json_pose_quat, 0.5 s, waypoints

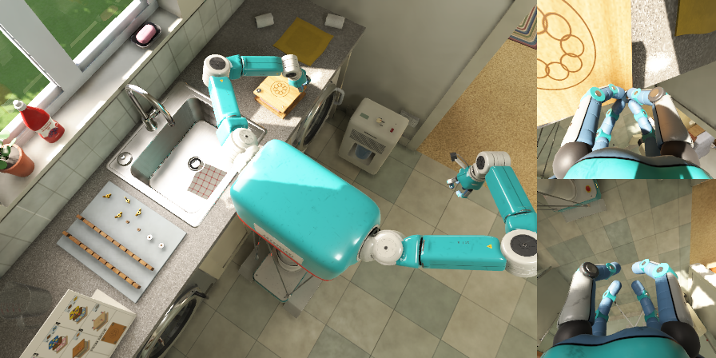R 419 -380 230, 0 0 -100, 50 -86 0, 26, tips 0 -20 123, 20 0 123, 0 20 123, -20 0 123. L 529 360 91, 38 -5 -92, 72 65 26, 9, tips 0 11 122, 12 0 122, 0 -12 121, -13 0 122. Base. Camera -300 -131 1438, 27 23 -93, 60 -80 -3
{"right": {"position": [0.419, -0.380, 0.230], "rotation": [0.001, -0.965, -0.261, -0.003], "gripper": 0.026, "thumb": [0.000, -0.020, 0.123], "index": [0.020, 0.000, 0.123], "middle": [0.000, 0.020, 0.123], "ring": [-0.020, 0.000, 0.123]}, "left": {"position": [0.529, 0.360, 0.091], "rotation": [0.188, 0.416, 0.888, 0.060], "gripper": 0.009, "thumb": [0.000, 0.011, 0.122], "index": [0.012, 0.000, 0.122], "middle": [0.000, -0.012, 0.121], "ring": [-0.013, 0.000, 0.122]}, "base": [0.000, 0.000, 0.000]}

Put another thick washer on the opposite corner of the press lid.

{"right": {"position": [0.419, -0.379, 0.231], "rotation": [0.001, -0.965, -0.262, -0.005], "gripper": 0.027}, "left": {"position": [0.529, 0.360, 0.089], "gripper": 0.000, "thumb": [0.000, 0.002, 0.116], "index": [0.000, 0.001, 0.115], "middle": [0.000, -0.001, 0.115], "ring": [0.000, 0.001, 0.114]}}
